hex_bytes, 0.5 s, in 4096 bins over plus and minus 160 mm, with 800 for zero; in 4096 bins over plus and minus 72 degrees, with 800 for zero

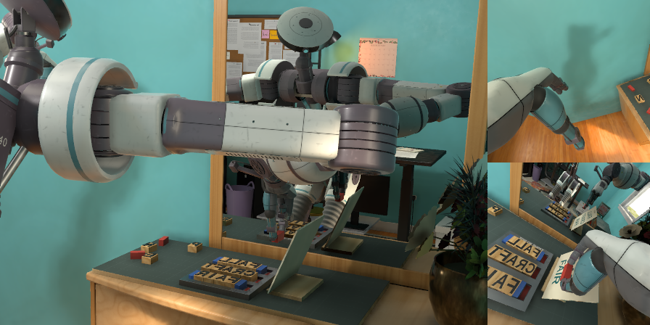R 106 459 1566, 0 100 1, 47 -1 88, 23, tips 21 28 153, 22 88 154, 9 55 79. L -597 164 1883, 0 100 0, -25 0 -97, 119, tips 22 14 152, 30 -130 154, 6 -130 154. Camera 649, 1 17 98, 100 -3 0

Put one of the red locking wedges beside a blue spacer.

AA55CDC5D8027F27E8EFE800800800800800800800800800800800800800800800000800800800800800800800800800
